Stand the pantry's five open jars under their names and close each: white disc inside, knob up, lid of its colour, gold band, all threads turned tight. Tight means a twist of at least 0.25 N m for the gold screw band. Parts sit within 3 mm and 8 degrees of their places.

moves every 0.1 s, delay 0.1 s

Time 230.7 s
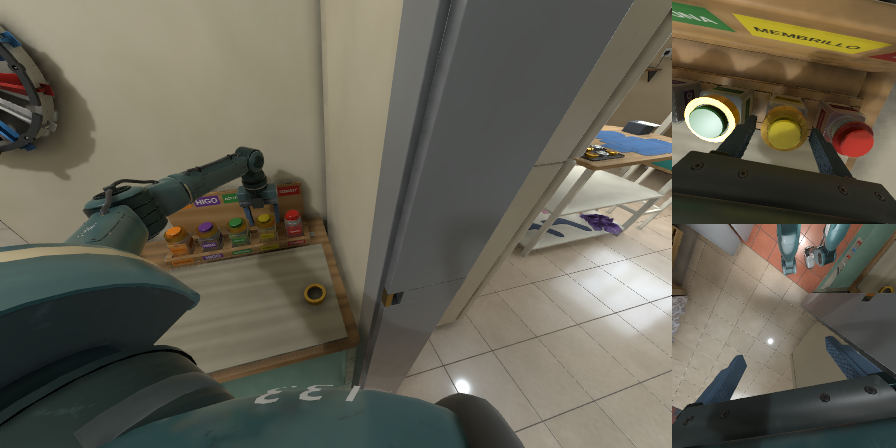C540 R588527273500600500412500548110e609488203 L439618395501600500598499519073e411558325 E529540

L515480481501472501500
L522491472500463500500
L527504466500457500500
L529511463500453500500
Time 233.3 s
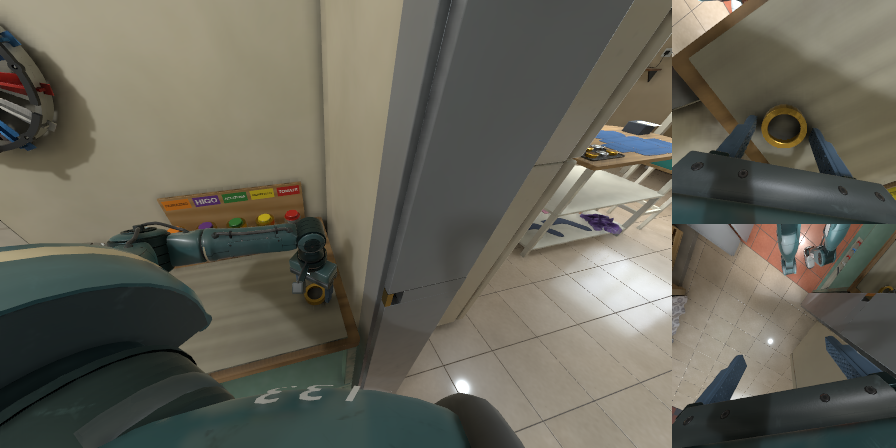C540 R588527273500600500412500548110e609488203 L484637340500600500411500547073e412575319 E529540

L500503500
hold
hold
L500500500500500500460
L500500500500500500460
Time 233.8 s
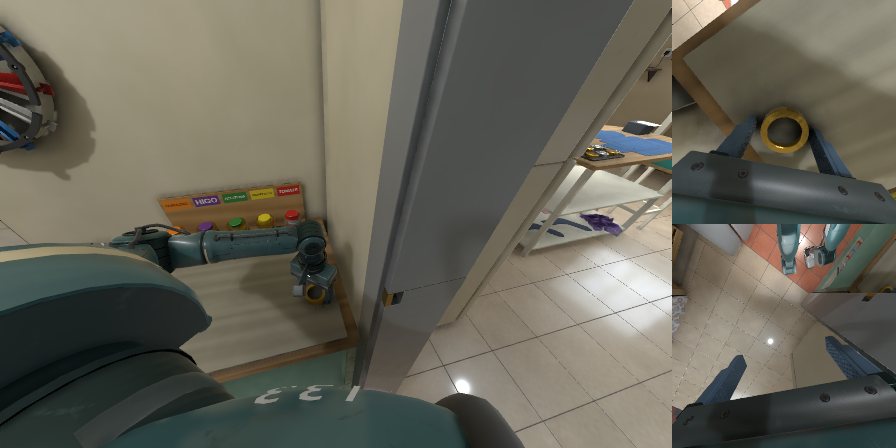C540 R588527273500600500412500548110e609488203 L484639340500600500412500547073e412576319 E529540

L500500500500500500460
L500500500500500500460
L500500500500500500490
L500500500500500500490
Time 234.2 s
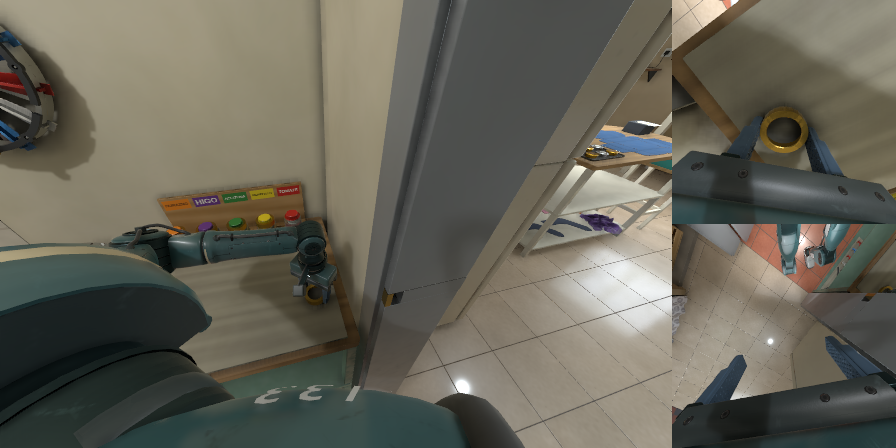C540 R588527273500600500412500548110e609488203 L484639340500600500412500547058e412576319 E529540

L499498501500499500490
L498489505500495500500
L496479511500489500500
L492474523500475500500
L488474535500461500500e498488505
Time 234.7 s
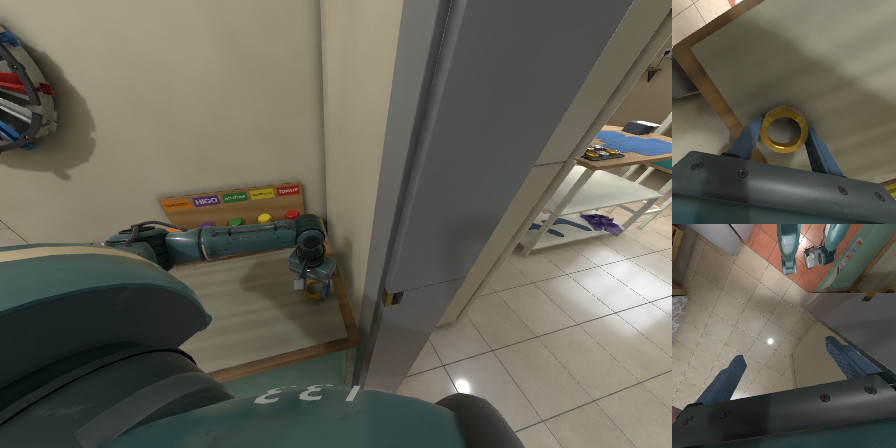C540 R588527273500600500412500548110e609488203 L483634342500600500408500539058e411574319 E529540

L485476542500454500500
L484479543501453501500
L484480544501452501500
L484480545501452500500
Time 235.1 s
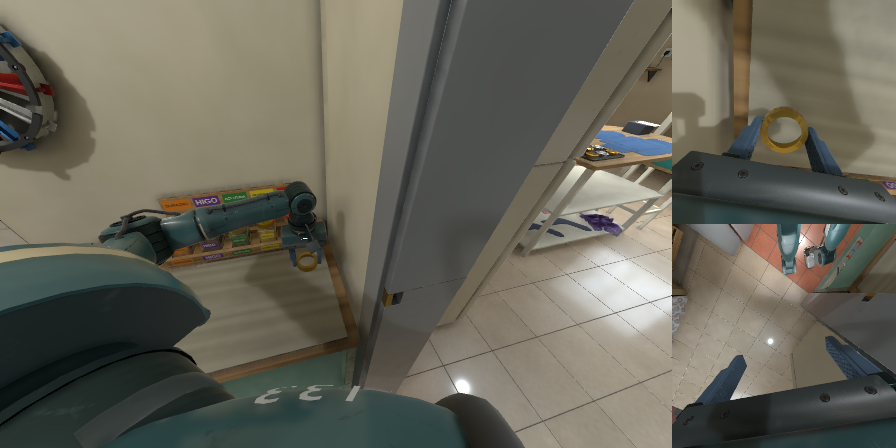C540 R588527273500600500412500548110e609488203 L477624359500600499403500474058e412570321 E529540

L484480545501452500500
L484480544501452501500
L484480544501452501500
L484481544501453500500e521490514
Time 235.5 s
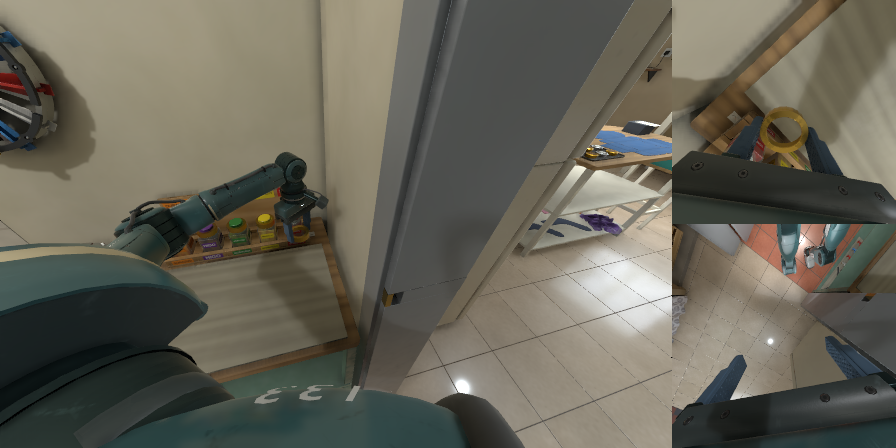C540 R588527273500600500412500548110e609488203 L470615379500600499446500416058e417568326 E529540

L485486543501456500500e523487514
L486492540501460501500e526487514
L490502527501472501500
L495509515501486501500
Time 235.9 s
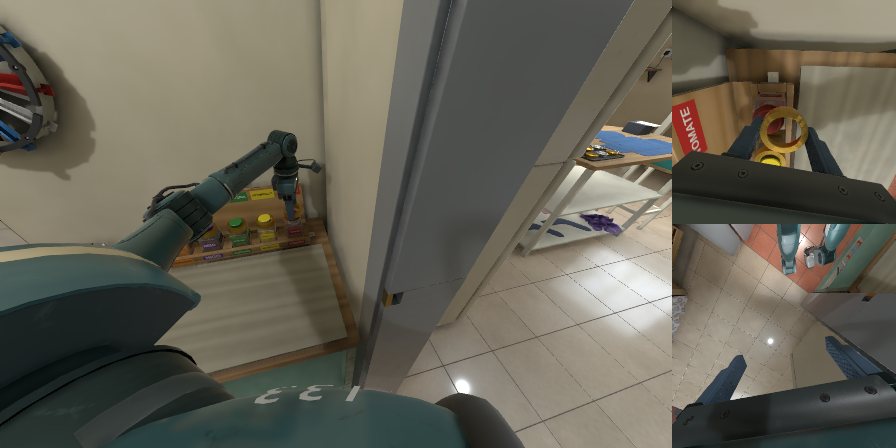C540 R588527273500600500412500548110e609488203 L463609398501600499511499401058e428563332 E529540

L498508507501495501500
hold
L500500500501500500500
hold
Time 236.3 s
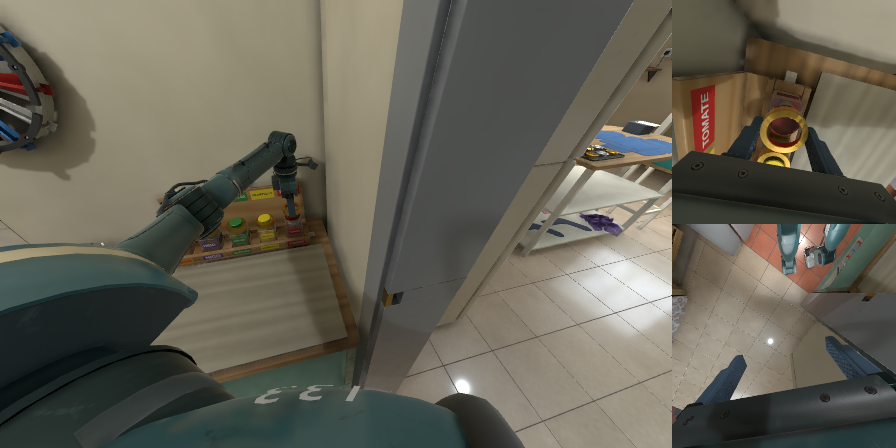C540 R588527273500600500412500548110e609488203 L461611402500600500525500403058e431563333 E529540

hold
hold
hold
L500502500
L499504499
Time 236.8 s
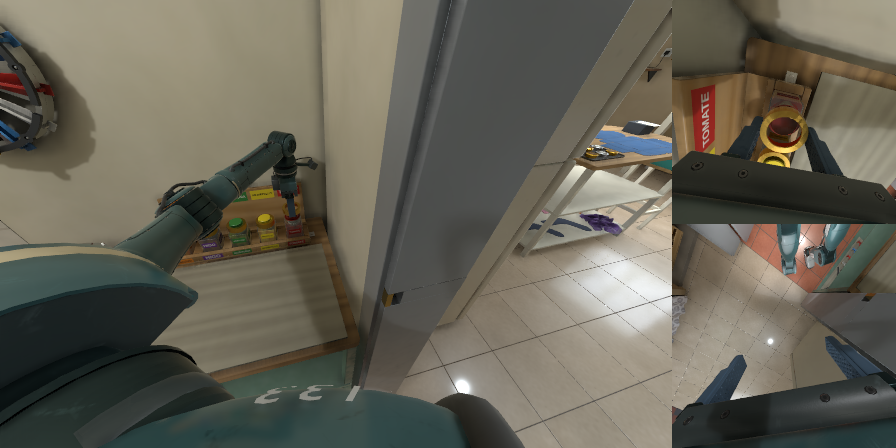C540 R588527273500600500412500548110e609488203 L461611402500600500525500403058e431563333 E529540

L499505499
L500505500
L500505500
L500505500
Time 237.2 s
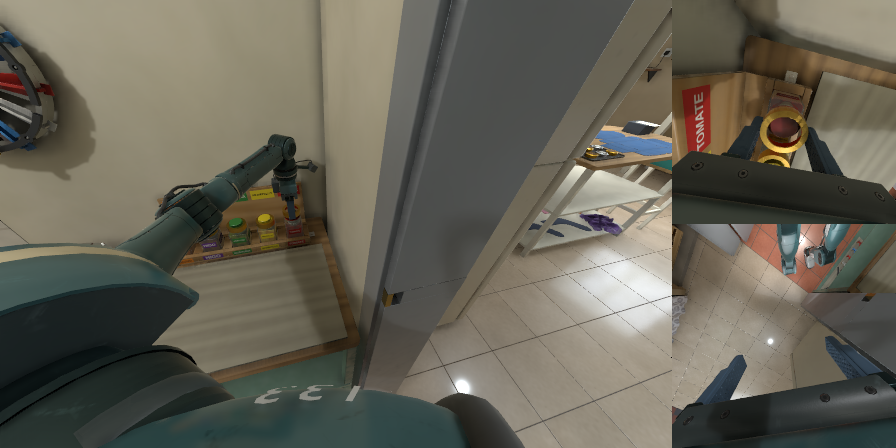C540 R588527273500600500412500548110e609488203 L461613401500600500525500403058e431564333 E529540

L500506500
L500506500
L500506500
L500505500
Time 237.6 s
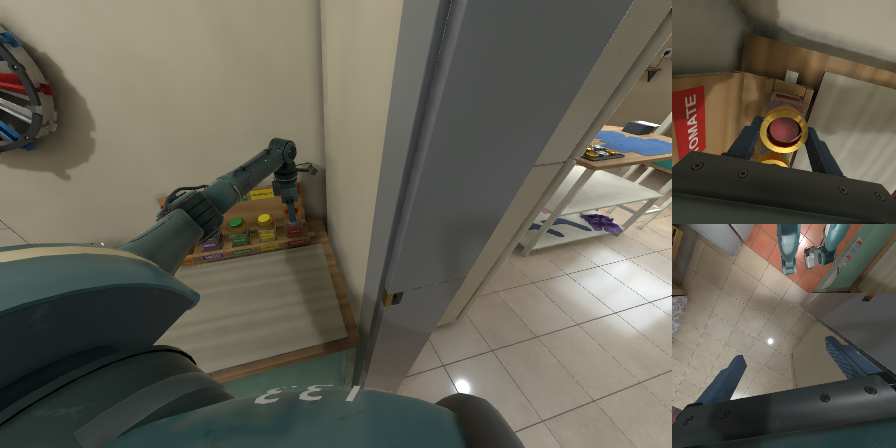C540 R588527273500600500412500548110e609488203 L461616401500600500525500403058e431565332 E529540

L500505500
L500505500
L500504500
L500502500
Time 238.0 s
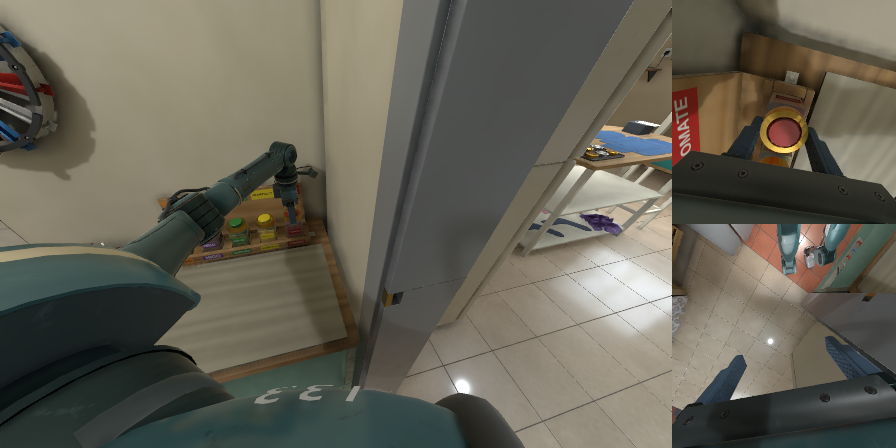C540 R588527273500600500412500548110e609488203 L461618401500600500525500403058e431566332 E529540

hold
hold
L500502500500511500500
L500502500500524500500
L500502500500537500500
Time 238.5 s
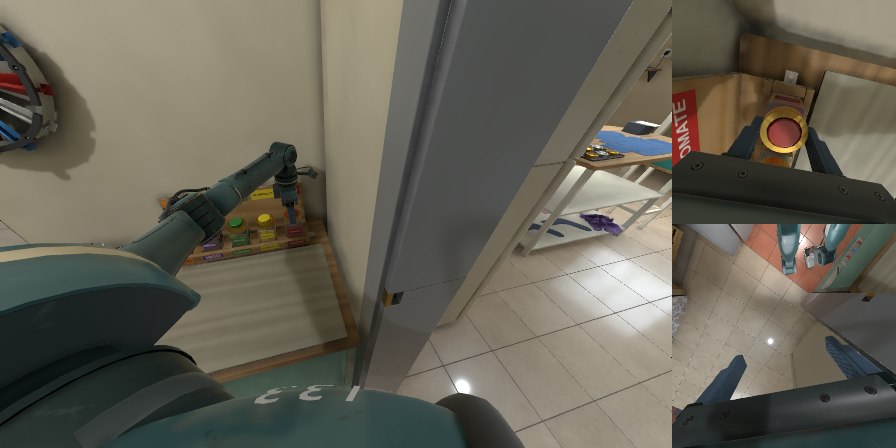C540 R588527273500600500412500548110e609488204 L461618402500600500518500402058e431566332 E529540

L500502500499547500500
L500502500499552500500
L500502500499553499500
L500502500499553500500e498495501
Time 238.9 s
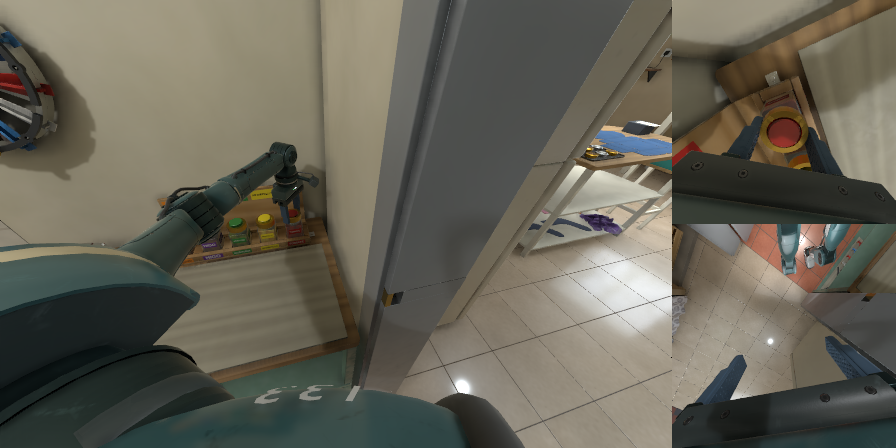C540 R588527273500600500412500548110e609488204 L461618402500600501454500411058e431565332 E529540

L500502500499553500500
L500502500499553500500
L500502499499553500500
L500502499499553500500
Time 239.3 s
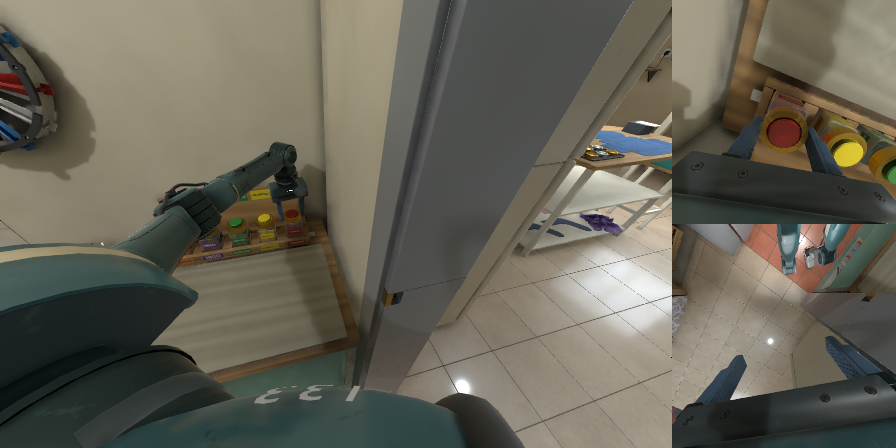C540 R588527273500600500412500548110e609488204 L461618402501600500408501461058e430563333 E529540

L499502499499553500500
L499502499499553500500
L499502500499553500500e499495501
L499502500499553500500
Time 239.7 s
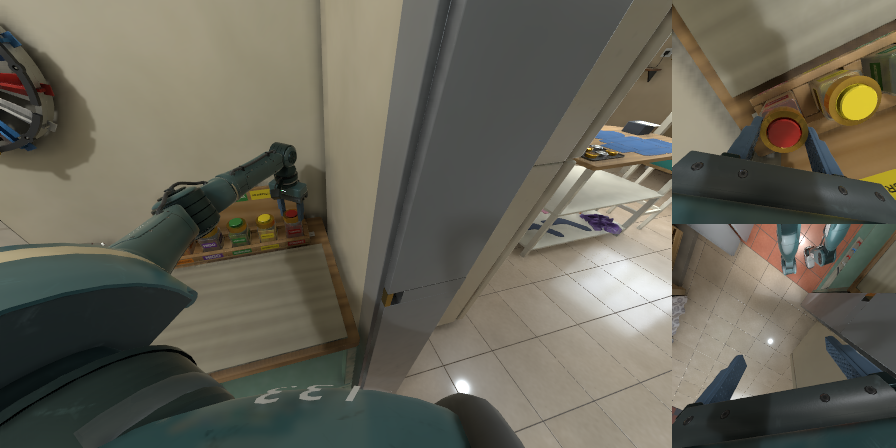C540 R588527273500600500412500548110e609488204 L461618402501600500408500540058e430563333 E529540

L499502500499553500500
L499502500499553500500
L499502500499552500500
L499502500500553500500
